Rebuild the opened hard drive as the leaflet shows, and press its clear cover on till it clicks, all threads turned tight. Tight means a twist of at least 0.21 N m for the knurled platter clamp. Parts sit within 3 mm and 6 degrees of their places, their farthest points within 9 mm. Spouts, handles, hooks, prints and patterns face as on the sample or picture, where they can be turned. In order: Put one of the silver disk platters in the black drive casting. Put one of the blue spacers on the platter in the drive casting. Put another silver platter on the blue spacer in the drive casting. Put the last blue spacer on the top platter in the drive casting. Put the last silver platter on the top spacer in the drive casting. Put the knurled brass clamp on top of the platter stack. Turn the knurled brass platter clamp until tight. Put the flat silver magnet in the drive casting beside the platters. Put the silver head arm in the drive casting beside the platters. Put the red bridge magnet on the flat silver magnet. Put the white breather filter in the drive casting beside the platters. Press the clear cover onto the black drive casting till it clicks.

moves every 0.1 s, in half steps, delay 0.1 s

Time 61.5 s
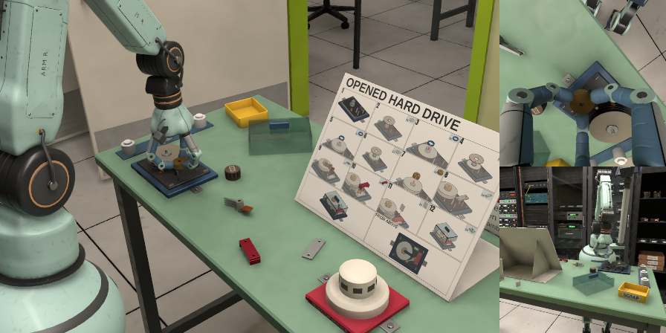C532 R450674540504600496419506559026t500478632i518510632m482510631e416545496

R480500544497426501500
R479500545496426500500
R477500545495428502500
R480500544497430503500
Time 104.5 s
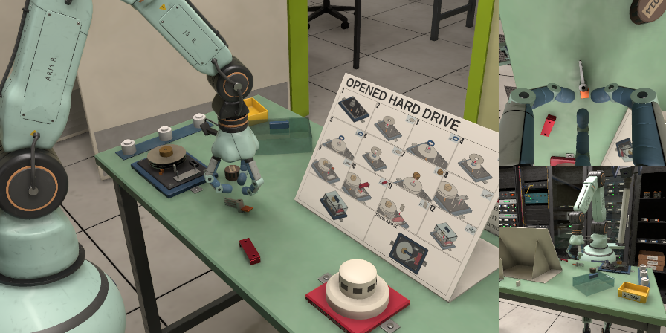C532 R484676513500600500597500523026t500479633i518510633m482511633e430548493

R502536501
R500528500
R500518500
hold
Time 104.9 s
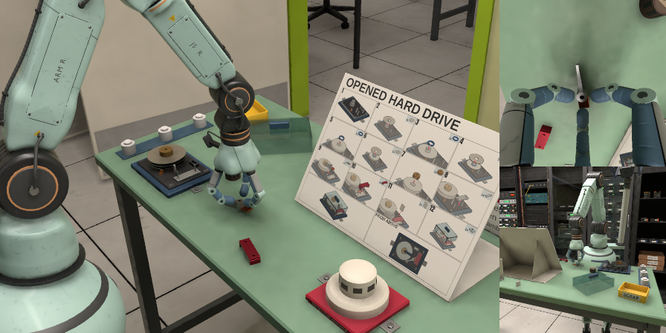C532 R484683513500600500597500523026t500479633i518510633m482511633e435551495

hold
hold
Rt500505500i496498500m504498500
hold
Rt500505500i495498500m504497500
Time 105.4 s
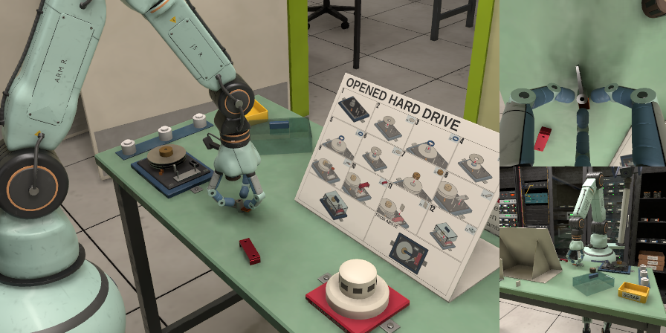C532 R484684513500600500597500523025t500480633i518510633m482510633e436551495

Rt500504500i495497500m504497500
Rt500504500i496497500m504497500
Rt500504500i496497500m505498500
Rt500504500i495497500m505498500
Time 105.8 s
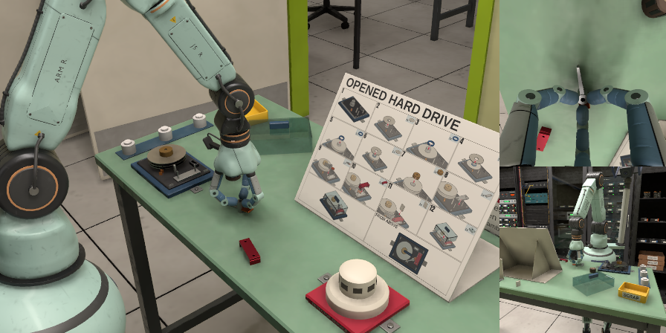C532 R484684513500600500597500523012t500486633i512507633m487507633e436551495

Rt500500499i499499499m501500499
Rt500503497i495497496m505497496
hold
R500498500
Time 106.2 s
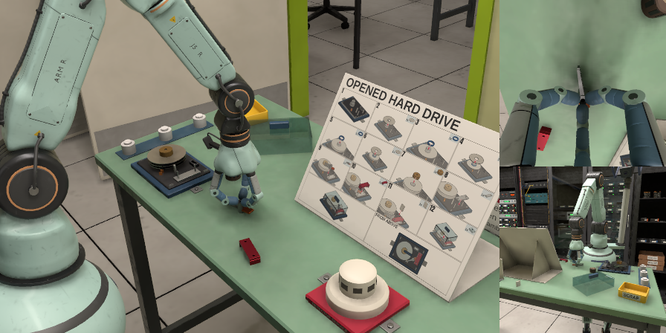C532 R484683513500600500597500523009t500487632i511506633m489506633e435551495

R500492500t500504498i494497496
R500482500t500504497m506497495
R500472500t500505497i493496495m507496495
R500476500
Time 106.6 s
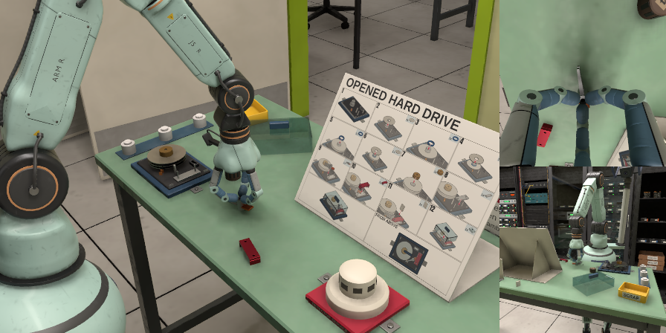C532 R484681513500600500597500523009t500487633i511506633m489506632e434550495

R500488500t500506496i491496494m508495494
hold
Rt500507495i490495492m509495493
Rt500508495m510494492
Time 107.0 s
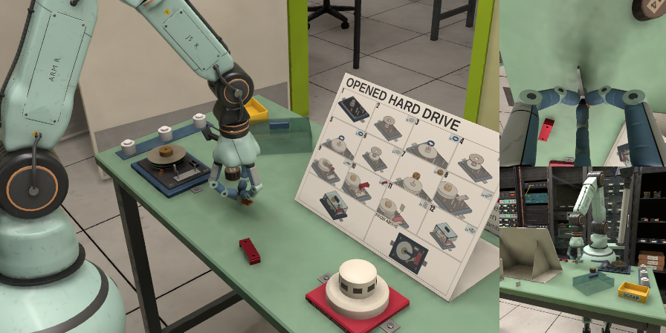C532 R484678513500600500597500523009t500487633i511506633m489506632e432549494

R492494507500498500500i489494492
R477486520500492500500
R458476538502484501500
R441468552503476503500
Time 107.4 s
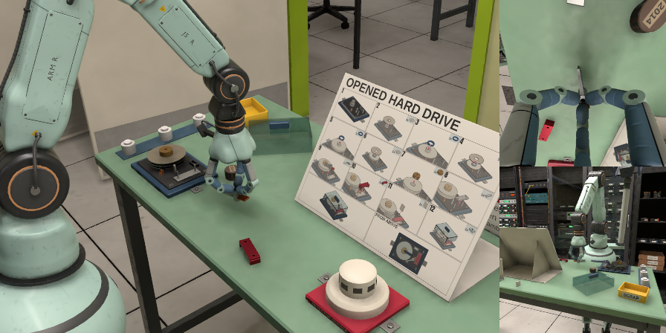C532 R481676516500600500596500527009t500487633i511506633m489506632e430548494

R430468561503472503500
R426474565504470502500
R423482568504470502500
R420492569503470503500
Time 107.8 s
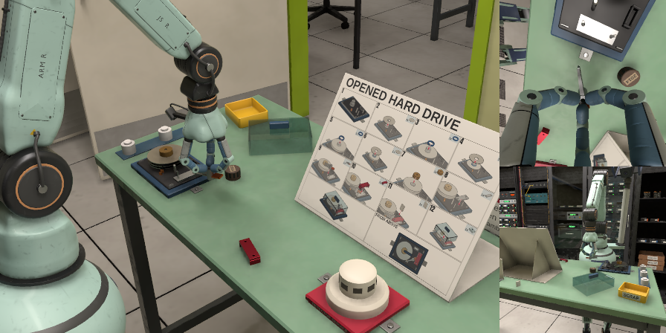C532 R466670530499600502589500546009t500487633i511506633m489506632e420545493

R423498568503472503500
R427502568504474502500
R442506555504480502500
R462512535
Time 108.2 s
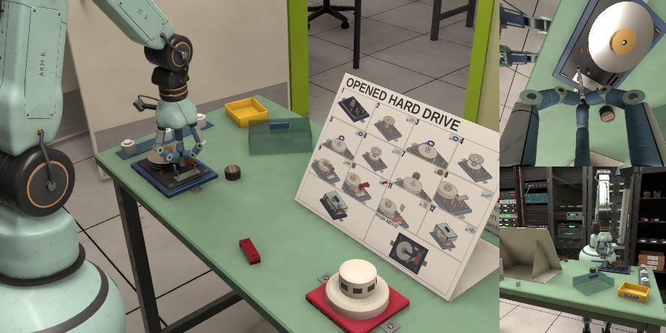C532 R450670544498600503578500563009t500487633i511506633m489506632e416544494

R481512518
R492506507
hold
hold
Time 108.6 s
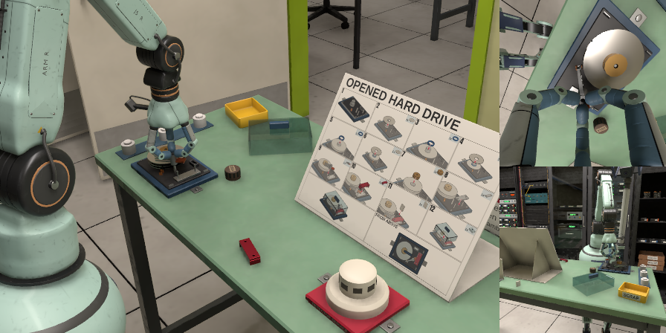C532 R446672548497600504576500564009t500487633i511506633m489506632e416545497

hold
R501500498
R501502498
R501504498
R500506500
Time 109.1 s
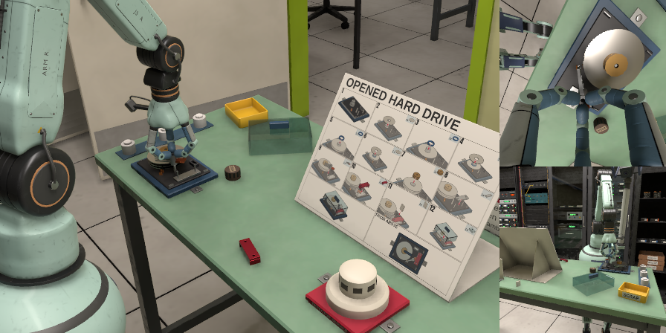C532 R446672548497600504576500564009t500487633i511506633m489506632e416545497

R500508500
R500506500
R500504500
hold
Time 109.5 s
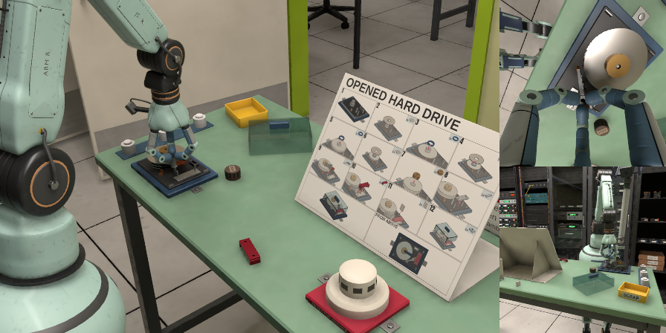C532 R446673547497600504576500564009t500487633i511506633m489506632e416545498

hold
hold
R500504500
R500510500
R500514500
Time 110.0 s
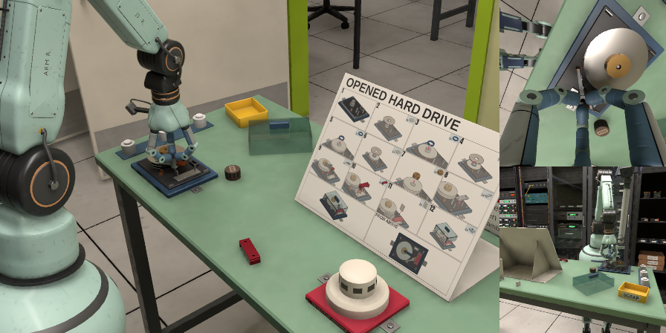C532 R446674547497600504576500564009t500487633i511506633m489506632e417546498

R500514500
R500514500
R500514500
R500512500
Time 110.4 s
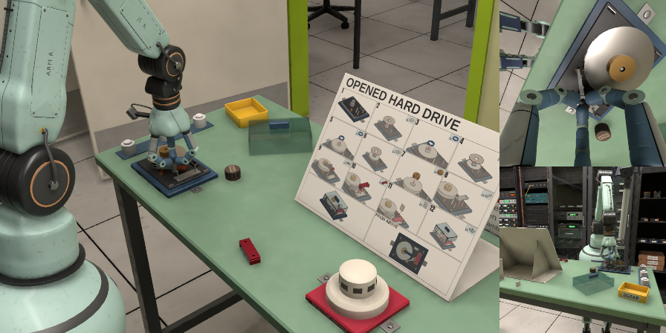C532 R446677547497600504576500564009t500487633i511506633m489506632e418547500

R500512500
hold
hold
hold
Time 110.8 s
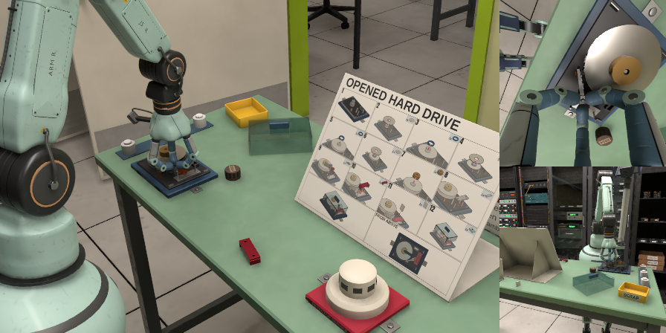C532 R446679548497600504576500564009t500487633i511506633m489506632e419548502

Rt500504497i494497496m505496496
Rt500500499i499500500m501500500
Rt500498500i502501500m498501500
Rt500495500i504502500m496502500
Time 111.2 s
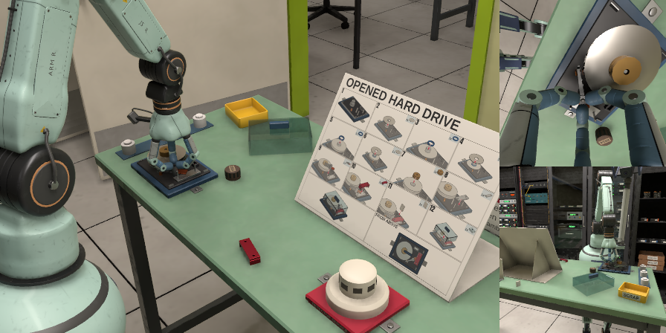C532 R446679548497600504576500564009t500487633i511506633m489506633e419548501

hold
Rt500497500
Ri501501500m499501500
hold
R500492500
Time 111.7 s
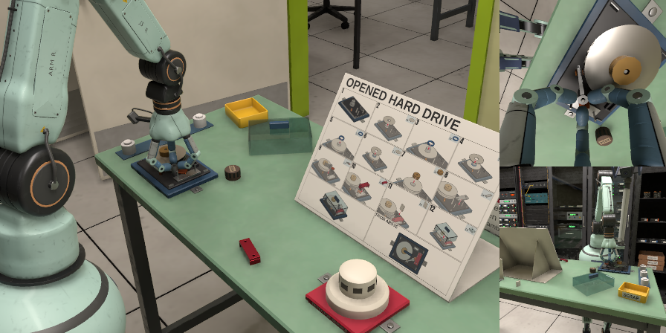C532 R446679548497600504576500564018t500483633i515508633m485508633e419548501

R500474500
R500460500
R500456500
R502466501
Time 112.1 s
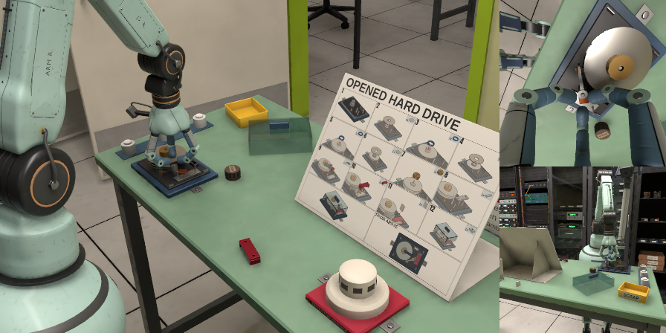C532 R446674547497600504576500564018t500482633i515508633m485508632e417546498

R502484501
hold
hold
hold
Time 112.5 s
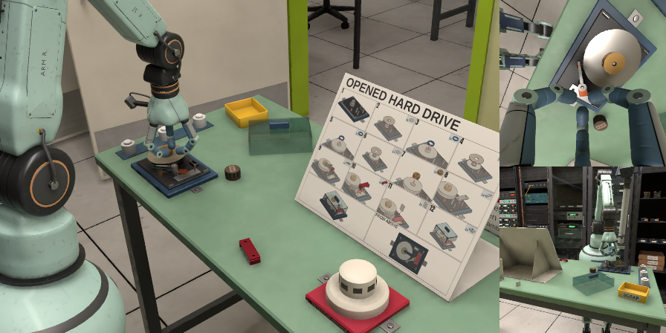C532 R446670548497600504577500564018t500482633i515508633m485508632e415544495

Rt500493506i507504506m494504506
Rt500477513i524514515m476514515
Rt500453516i541524516m460524516
Rt500446508i547527508m452528508
Rt500460501i533519500m467519501
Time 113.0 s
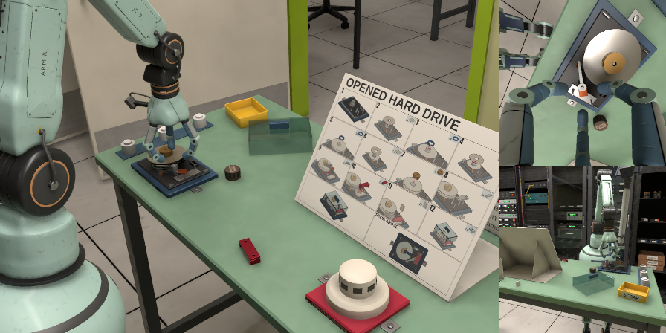C532 R446670547497600504576500564065t500460646i535520647m465520647e415544495

Rt500478496i520511496m480511496
Rt500492498
hold
hold
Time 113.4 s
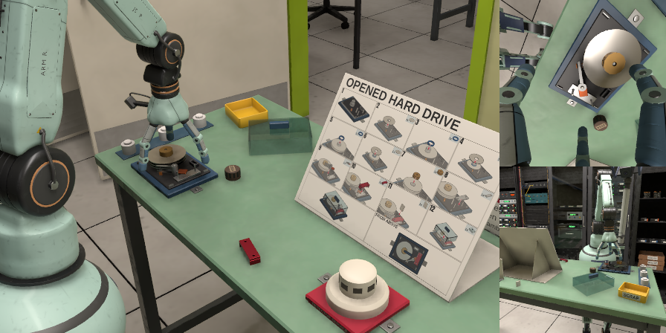C532 R446670547497600504576500564142t500419647i570540647m431540647e415544495

hold
R512502479498504499500t500510500i491495500m509495500
R527502455498508499500t500513500i489494500m511494500
R544502432498510499500t500512500i490495500m511494500
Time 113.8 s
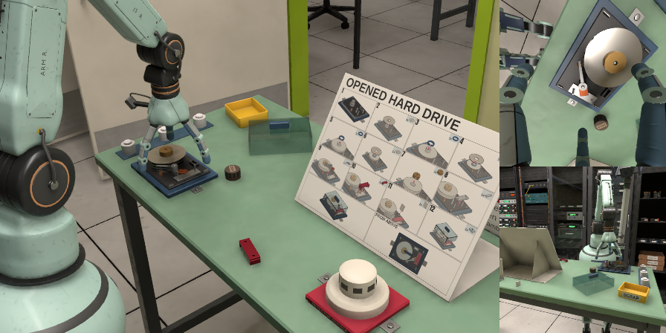C532 R447670546497600503577500564142t500420647i569540647m431540647e415544495

R554504417498514499500t500508500i491495500m510494500
R558504408498516499500t500506500i490495500m510494500
R559504404497516497500t500505500i490494500m510494500
R561506405497516497500t500505500i491494500m510494500
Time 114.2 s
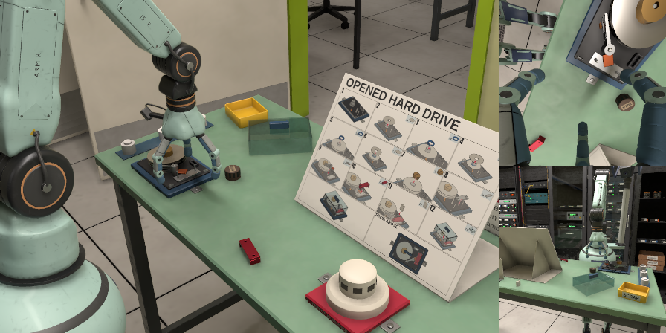C532 R458671529497600503583500556113t500434647i556532647m445531647e415543490

R560506407496516498500t500507500i490494500m510494500
R560504407496516498500t500508500i490494500m510494500
R561504405496516498500t500509500i490495500m510494500
R559506406496516498500t500509500i490494500m510494500
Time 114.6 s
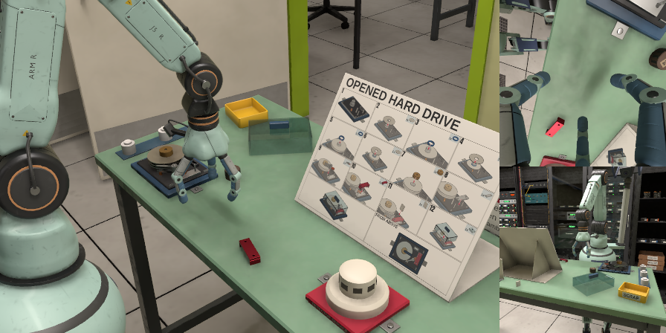C532 R471672509499600502589500546089t500442647i544525647m457525647e419543487

R561506405496516498500t500509500i489494500m510494500
R560506408496514498500t500508500i489494500m511494500
R554508415497510497500t500511500i489494500m510494500
R540512437t500512500i495497500m505498500
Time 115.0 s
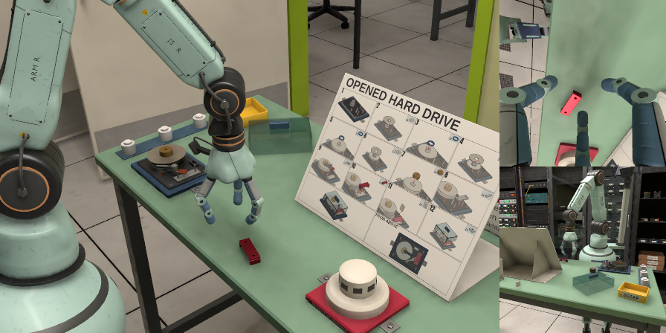C532 R483673488499600501594500535064t500453647i532518647m469518647e427545485

R525514461496502498500t500513500i495497500m504498500
R512510483t500513500
R504504495t500505498i491495497m509495497
Rt500505500i499499500m501499500
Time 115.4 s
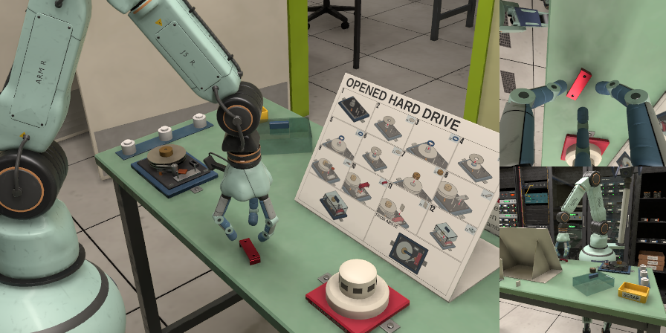C532 R489675479500600500594500533044t500468647i525515647m475515647e433547483

Rt500502500
R500502500
R500514500
R500528500500498500500
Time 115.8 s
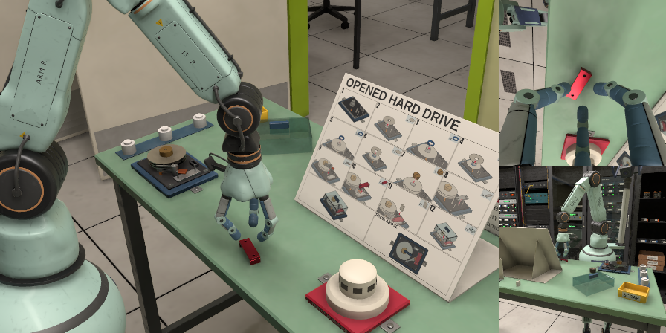C532 R489675479500600500594500533038t500472647i523513647m477513646e433547483

R500536500
R500536500
R500528500
R500518500
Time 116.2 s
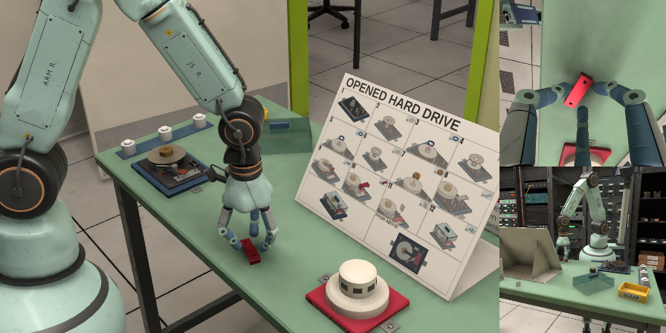C532 R489682479500600500594500534039t500472647i524513647m476513647e438549483

hold
hold
hold
Rt500511500i495497500m509495500
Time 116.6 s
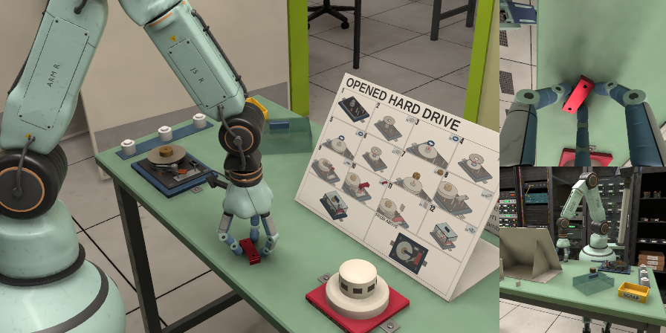C532 R489684479500600500594500534039t500472647i524513647m476513647e440550483

hold
Rt500506500i495497500m505497500
Rt500499499i494496499m499500499
Rt500502499i496497499m501498499
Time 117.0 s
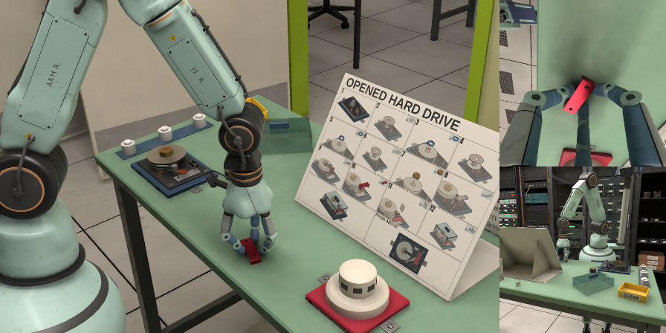C532 R489684479500600500594500534029t500478648i520513648m482512648e440550483

Rt500509497i494496497m508494497
Rt500515495i491494495m514491494
Rt500517493i487491492m517489491
R500496500i489490493m513488492
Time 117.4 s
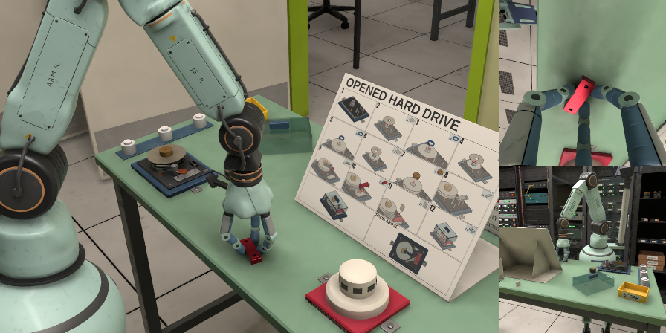C532 R489684479500600500594500534022t500479647i515512646m487512646e440550483

R500490500i490491494m510489493
R500480500i494491496m506489495
R500472500
R500476500
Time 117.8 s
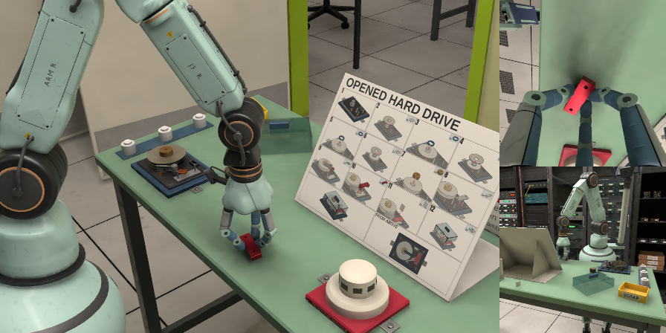C532 R489681479501600500594500534018t500479647i511511644m491511644e438549483

R500488500
Ri496491497m505488496
hold
hold
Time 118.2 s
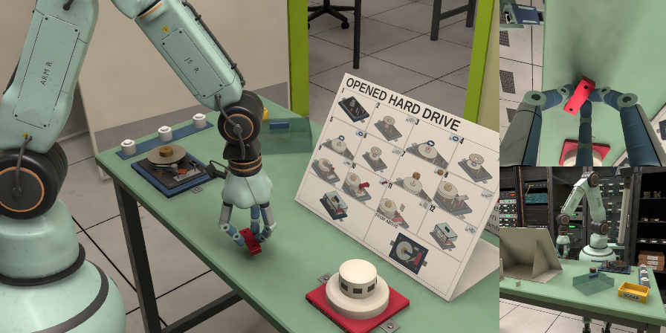C532 R490679479500600500594500534018t500479647i511511644m491511644e436548483

R489494519501512503500i496490496m504488495
R476486542501526503500
R466480566503540503500
R457476584503552503500
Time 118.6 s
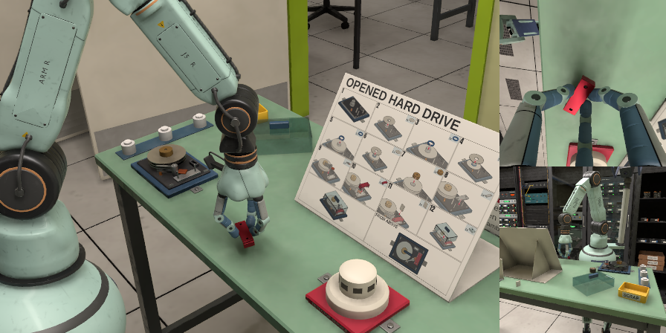C532 R486677485499600500598501521018t500479647i511510644m491511644e433547484

R454474591503556503500i497490497m503487496
R451476592504558506500
R451484592504558506500
R450490594504558506500
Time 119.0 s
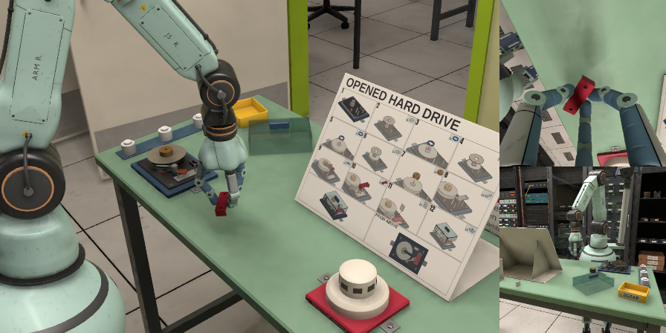C532 R476672504497600503598503480018t500479648i511510644m491510644e424545487

R449494598503558508500
R449498598501556507500
R450500596501556507500
R450500594503556508500t500517492i498490497m503487496
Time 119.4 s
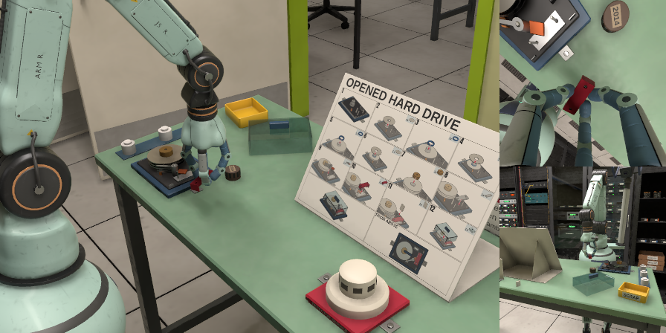C532 R465671525494600505581507441018t500478648i511510644m491510644e420544491

R454506591503548508500
R458514582502536505500
R472522556501520503500
R486526526
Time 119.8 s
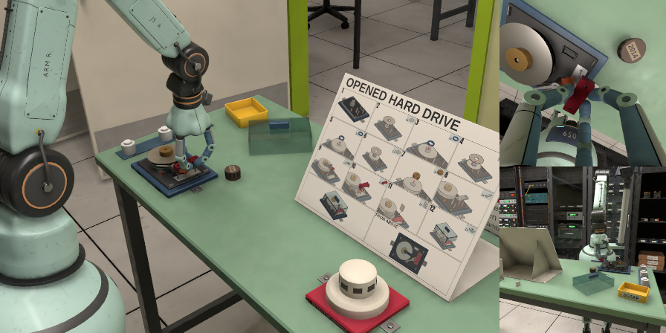C532 R456673543493599507558510419018t500478648i511510644m490510644e420546496

R497518507t500518492i499490498m502487497
Rt500516493i492493495m508491494
hold
hold
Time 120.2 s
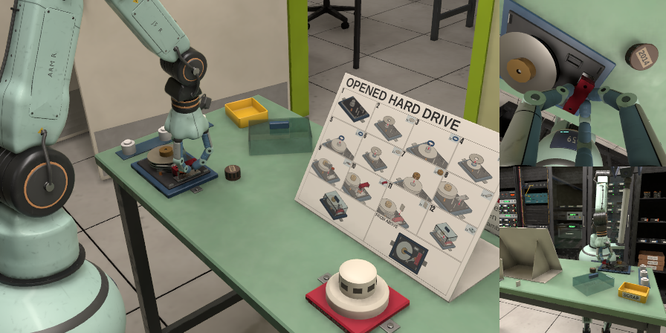C532 R455676545492599508557511418017t500478648i511510644m491510644e422547499

Ri495492496
R501502498500498500500
R501506498m505490496
R500512500
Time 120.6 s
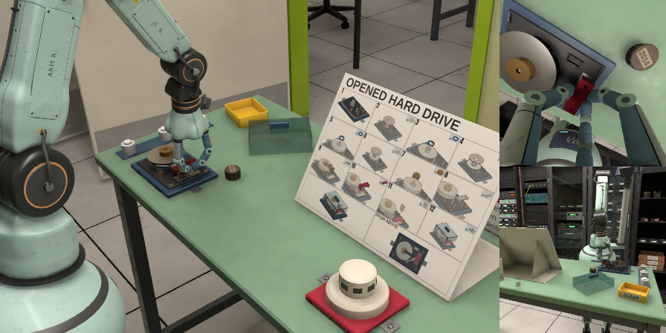C532 R455677545492599508558511419016t500478648i509510643m492510643e422547499

R500514500
R500512500i497491497m505489496
R500508500
hold
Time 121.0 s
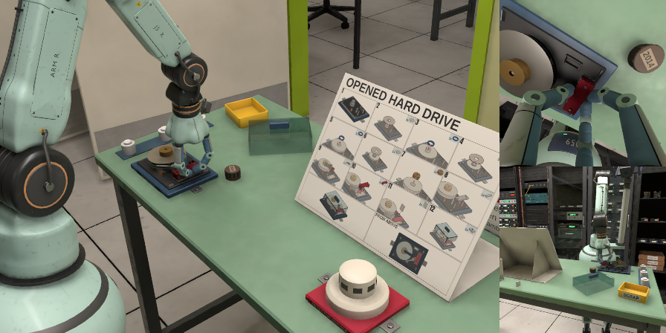C532 R455679545492599508558511419016t500478648i509510643m492510644e423549501

hold
Rt500513495i497494498m504494497
Rt500504498i499498499m501497499
Rt500499500i501500500m499500500
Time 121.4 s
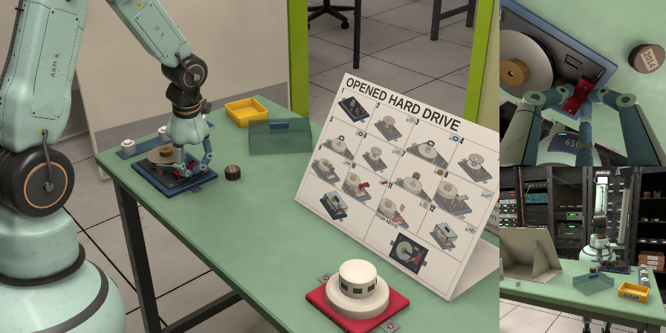C532 R455679545492599508558511419016t500478648i510510643m493510644e423549501

Rt500497500i503501500m497501500
Rt500495500i504502500m495502500
Rt500495499i511503502m488504502
Ri511503502m487503502
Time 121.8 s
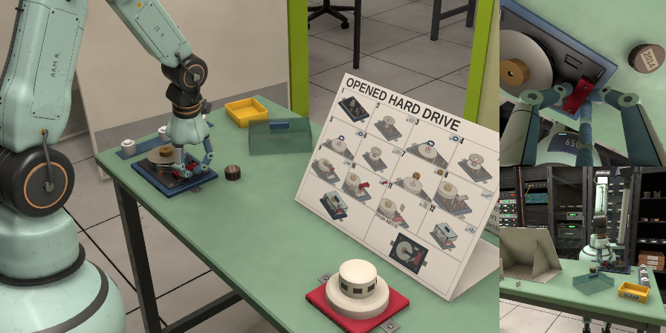C532 R455679545492599508558511419024t500474648i513512644m489512644e423549501

Rt500500499i508501502m490501502
R500498500
R500488500t500502500i502500501
R500474500
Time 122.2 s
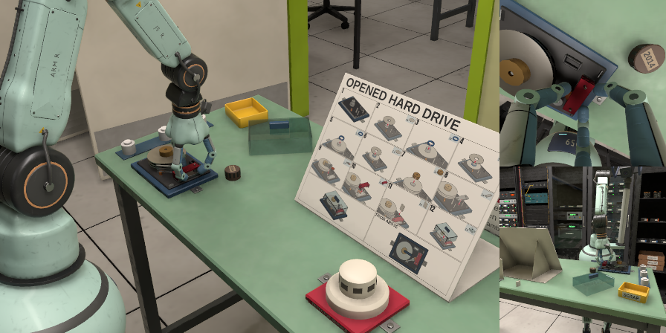C532 R455679545492599508558511419037t500472647i522513646m478514646e423549501

R500454500
R502440501
R502448501
R500464500
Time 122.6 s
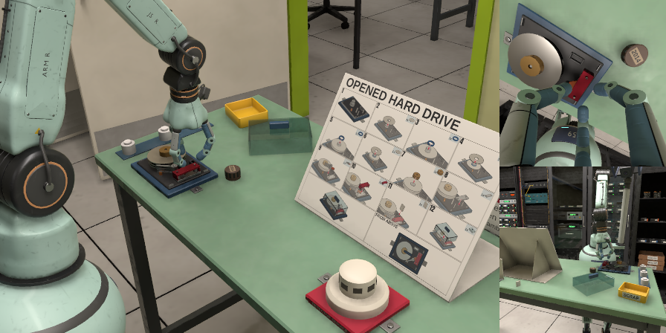C532 R455669545492599508558511419037t500473647i523513646m478513646e419545496

R499482502
hold
R500500500
hold
R500498500
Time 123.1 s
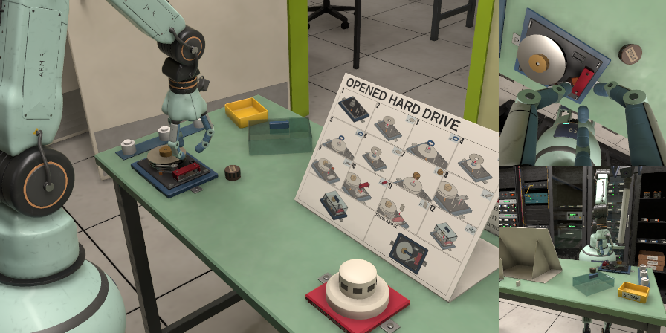C532 R455665545492599508558511419037t500473647i523513646m478513646e416544493

R502490501e500492500
R501476503e502476501
R501460503e500460500
R501448503e497452497
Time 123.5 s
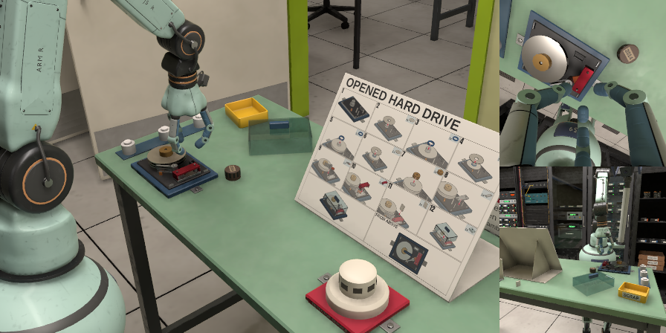C532 R455661545492599508558511419037t500473647i523513646m478513646e416542493

R502448501502500501500e499452497
R502454501e502452501
R501458503e505452504
R501458503e505452504
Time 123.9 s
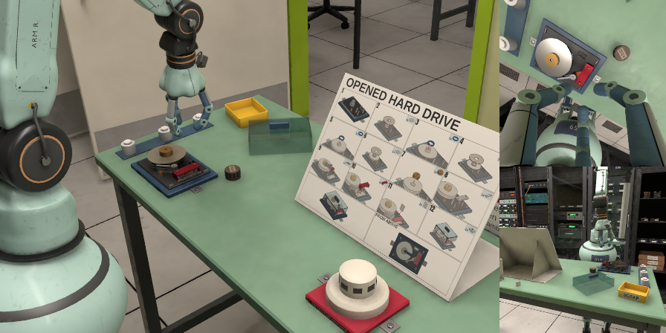C532 R455650545492599509558512419037t500473647i523513646m478513646e416532493

R500464500e506454507
R499470497e509454509
R497482497498500499500e514460513
R497496497
